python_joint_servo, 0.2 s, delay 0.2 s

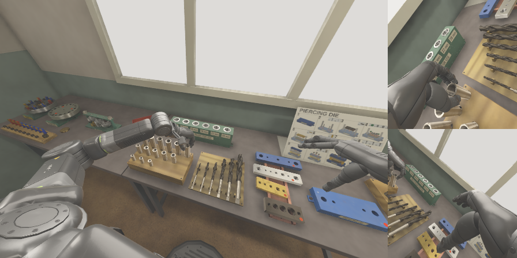R joints 90 85 -78 136 -100 42 -150, 386 -208 314, 24 29 -93, 81 46 36, 96, tips 15 -12 123, 21 106 124, 4 106 125, -13 107 122, -28 104 102. L joints 47 57 -52 112 57 -63 22, 468 225 124, 0 0 -100, -89 45 0, 24, tips 15 -27 124, 24 -65 126, 6 -67 125, -10 -40 65, -21 -39 59. Torso joints 373. Base. Head 21 41. Camera 71 30 625, 70 28 -65, 36 -93 0
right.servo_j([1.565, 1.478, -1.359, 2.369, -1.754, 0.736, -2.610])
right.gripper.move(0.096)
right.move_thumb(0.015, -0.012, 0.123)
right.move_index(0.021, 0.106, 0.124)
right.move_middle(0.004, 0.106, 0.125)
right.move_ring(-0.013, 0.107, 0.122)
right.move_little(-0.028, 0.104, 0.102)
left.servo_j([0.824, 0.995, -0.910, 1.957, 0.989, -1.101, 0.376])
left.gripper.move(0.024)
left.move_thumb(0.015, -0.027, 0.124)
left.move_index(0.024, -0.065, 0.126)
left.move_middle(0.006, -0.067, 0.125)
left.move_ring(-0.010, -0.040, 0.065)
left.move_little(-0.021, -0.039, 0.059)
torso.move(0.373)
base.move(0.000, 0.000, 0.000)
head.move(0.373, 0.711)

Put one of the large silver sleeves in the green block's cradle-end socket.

right.servo_j([1.565, 1.479, -1.359, 2.370, -1.753, 0.735, -2.610])
left.servo_j([0.866, 0.997, -0.891, 1.983, 1.008, -1.166, 0.414])
left.gripper.move(0.008)
left.move_thumb(0.016, -0.042, 0.121)
left.move_index(0.022, -0.057, 0.123)
left.move_middle(0.006, -0.059, 0.123)
left.move_ring(-0.010, -0.040, 0.061)
left.move_little(-0.020, -0.039, 0.054)
head.move(0.375, 0.711)
